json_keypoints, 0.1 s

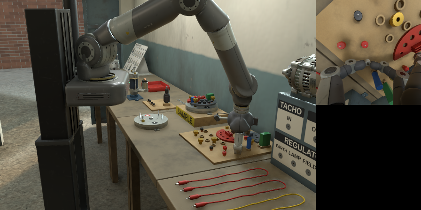R 610 11 820, 5 15 -99, 33 93 15, 10, tips 0 -19 157, 30 122 159, 0 14 159, -30 124 158. Base. Camera 256 -1108 1353, 2 96 -29, 100 -3 -1
{"arm": {"points": [604.5, -7.0, 938.8, 605.5, -3.3, 818.0, 615.1, 24.3, 822.5], "thumb": [0.0, -19.2, 157.2], "index": [30.3, 122.3, 158.6], "middle": [0.0, 13.6, 158.9], "ring": [-30.3, 123.9, 157.8]}, "base": [0.0, 0.0, 0.000]}

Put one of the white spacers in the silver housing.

{"arm": {"points": [601.4, -2.8, 962.7, 604.1, 5.3, 842.6, 611.0, 23.9, 845.6], "thumb": [0.0, -16.2, 156.2], "index": [30.3, 115.3, 163.6], "middle": [0.0, 9.6, 157.9], "ring": [-30.3, 116.9, 163.8]}}
